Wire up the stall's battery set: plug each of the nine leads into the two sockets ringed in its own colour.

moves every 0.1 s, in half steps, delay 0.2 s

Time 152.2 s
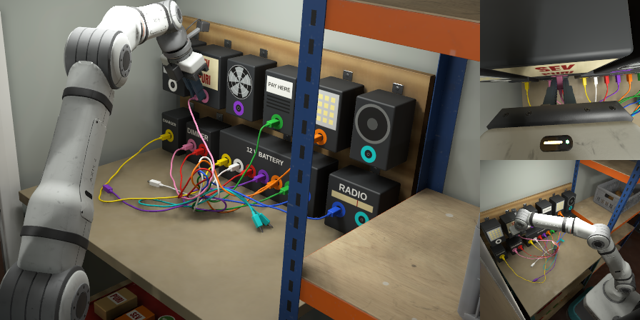C523 R481615620533588534571501430012e446565509

R498500496501500498500
hold
R497494498
R485476486
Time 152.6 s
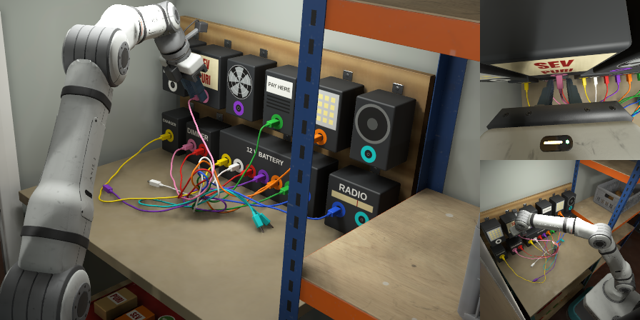C523 R481615620535587535571500429026e445563507

R469460469
R443468437500502500500
R427492407499508502500
R450508384495528506500
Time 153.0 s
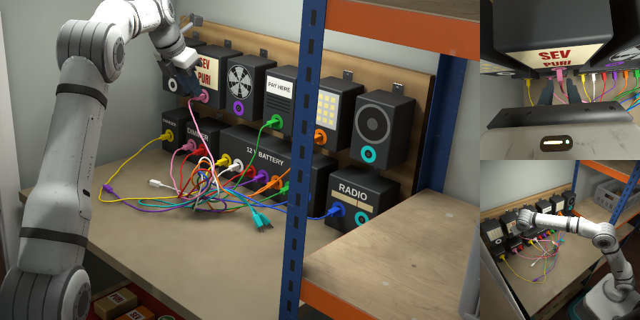C523 R477610615535587536571501429026e443561504

R490514374490550513500
R528518380488564519500
R548518391490570520500
R556516399492572521500
